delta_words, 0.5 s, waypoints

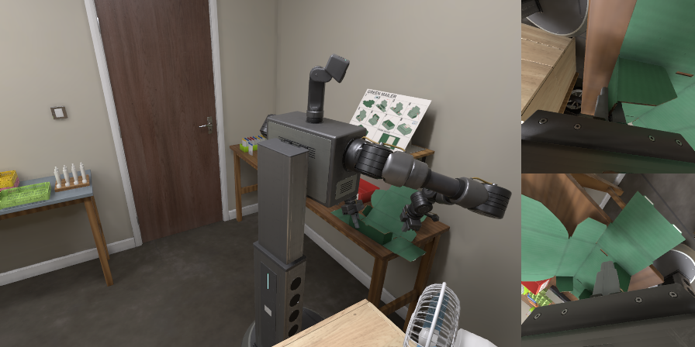R 665 832 1207, 1 91 41, -10 41 -91, 0. L 493 897 1335, 28 88 -39, 84 -3 54, 3. Base. Camera 928, 0 41 91, 100 1 0

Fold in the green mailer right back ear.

R right 72 down 26 away 11 tipaway 5 cw 1 tipright 3 open 1 L left 1 down 6 tipnear 1 close 1 B500500500
